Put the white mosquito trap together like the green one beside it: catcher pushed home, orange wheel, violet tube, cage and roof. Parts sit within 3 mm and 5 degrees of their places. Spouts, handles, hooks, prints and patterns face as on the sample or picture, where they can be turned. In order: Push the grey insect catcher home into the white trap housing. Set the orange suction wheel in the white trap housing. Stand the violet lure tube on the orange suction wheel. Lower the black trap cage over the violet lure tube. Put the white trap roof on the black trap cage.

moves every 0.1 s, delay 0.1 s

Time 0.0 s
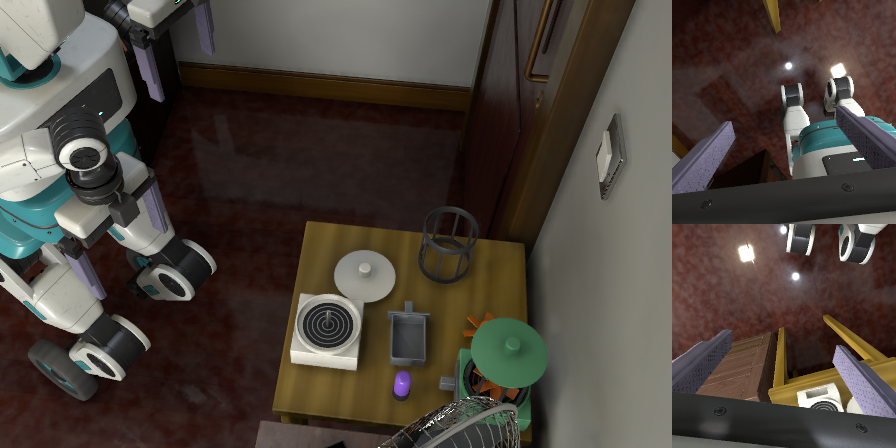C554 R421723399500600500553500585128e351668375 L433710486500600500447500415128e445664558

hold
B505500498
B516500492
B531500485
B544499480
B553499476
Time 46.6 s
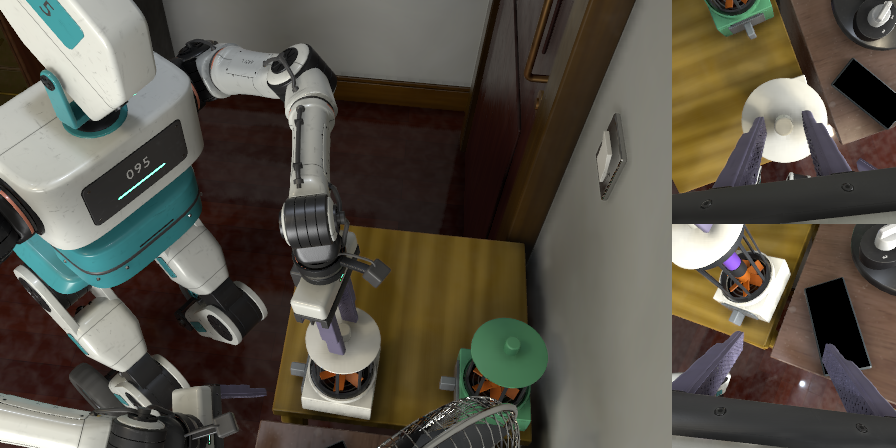C554 R472756345546581535511534407100e368692337 L502737375517598494466500406046e486682453

L495473506e491487503
L492470514e494482511
L487474527e504479526
L483481538e512478538
L483488540e513482540
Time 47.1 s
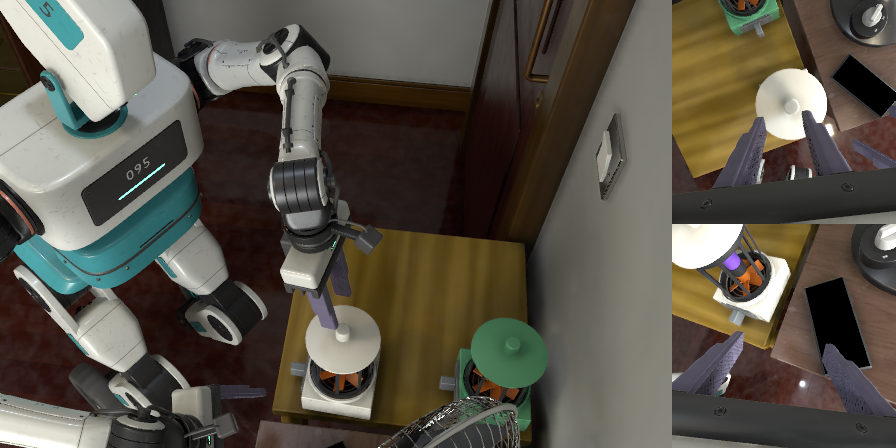C554 R472756345546581535511535407100e368692337 L498725381517598494466500406046e484674459

L485495536e511487535
L489499527
L492499518
L496500509
hold
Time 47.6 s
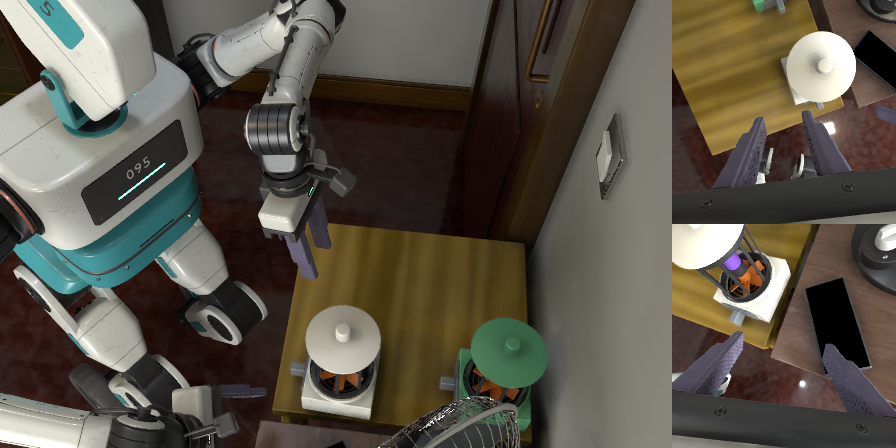C554 R472756345546581535511535407100e368692337 L491721398517598493466500406046e489668476

L500501500
hold
hold
hold
hold
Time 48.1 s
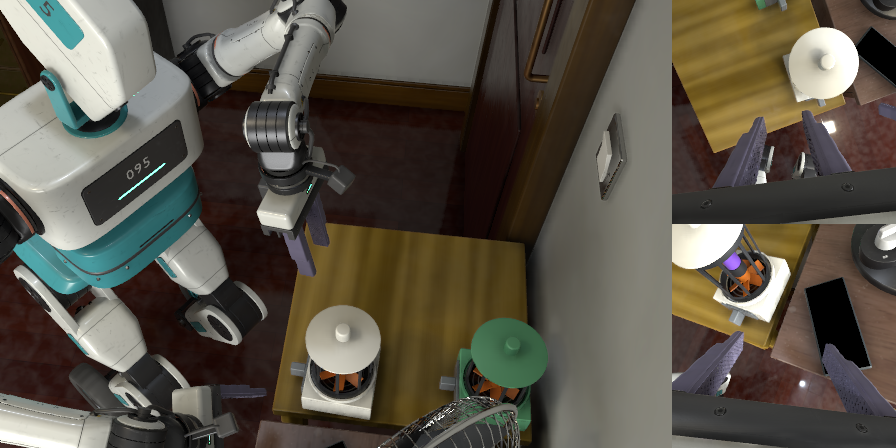C554 R472756345546581535511535407100e368692337 L491721399517598494466500406046e489668476

hold
hold
hold
hold
hold
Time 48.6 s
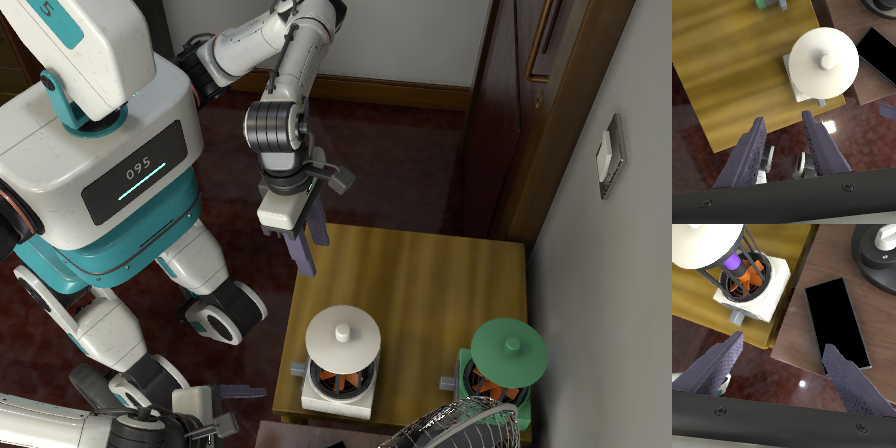C554 R472756345546581535511535407100e368692337 L491721399517598494466500406046e489668476

done
